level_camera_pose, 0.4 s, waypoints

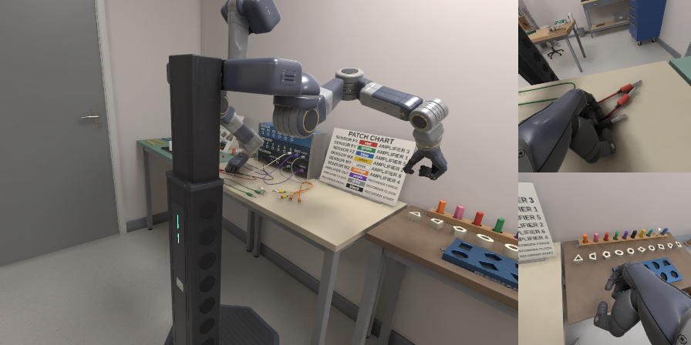R 510 247 829, -20 90 39, 98 17 12, 11, tips 17 29 106, 17 66 107, 6 43 74, -10 40 66, -22 39 60. L -141 500 1530, -34 91 22, 55 0 83, 10, tips 18 -29 106, 18 -64 107, 6 -44 74, -10 -40 66, -21 -39 60. Base. Camera 496, 2 30 95, 100 -6 0
R627562457480590539598517512011t500500500i500500500m500500500r500500500l500500500 L465625632466591522555500583010t500500500i500500500m500500500r500500500l500500500 B500500500

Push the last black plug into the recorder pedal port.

Rt500499500 L465626633466591522555500583002t500495501i501507501m500500501l501500500
